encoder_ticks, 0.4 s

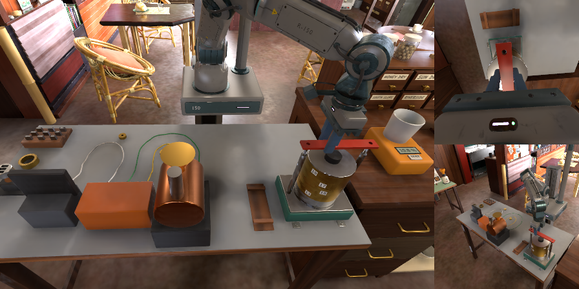R joints 4 46 55 77 -37 76 -38, 585 264 259, -1 0 -100, -100 2 1, 27. Torso joints 560. Base. Camera 998 -55 659, -72 7 -69, 7 100 3
2095,2571,2670,2922,1626,2915,1616,27,560,0,0,2048

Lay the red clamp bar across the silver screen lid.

2096,2573,2668,2927,1625,2907,1618,0,560,0,0,2048
